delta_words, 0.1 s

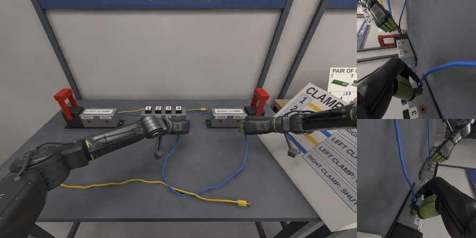R 300 468 536, -5 63 77, -100 2 -8, 2, tips 17 36 124, 16 61 126, 7 45 62, -10 43 56, -22 42 51. L 4 478 548, -4 64 77, -100 0 -6, 5, tips 13 -31 125, 16 -56 126, 7 -45 63, -10 -43 56, -22 -42 51. Base. Head 0 37. Camera 532, 0 61 79, 100 0 0

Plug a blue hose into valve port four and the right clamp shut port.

R near 6 close 2t501514495i502485495m500501500r500500500l500500500 L right 1 near 6 close 4t502481494i503518493m500500500r500500500l501501500 B500500500
